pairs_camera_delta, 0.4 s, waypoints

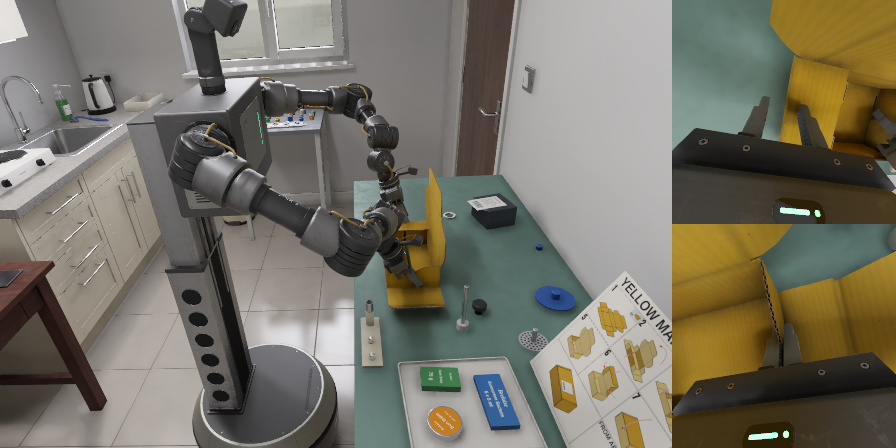R 240 169 1285, 61 70 38, -4 51 -86, 3. L 233 -25 1472, 43 84 33, -9 40 -91, 40. Base. Camera 829, -7 -86 -50

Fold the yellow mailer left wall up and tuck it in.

R: position x=+3 y=+11 z=+4 rotation rx=-0.2 ry=+0.9 rz=-0.3 grip=+1 | L: position x=+1 y=+32 z=-16 rotation rx=+2.0 ry=-0.7 rz=-1.0 grip=+1 | base forward=+0 left=+0 turn_left=+0.0
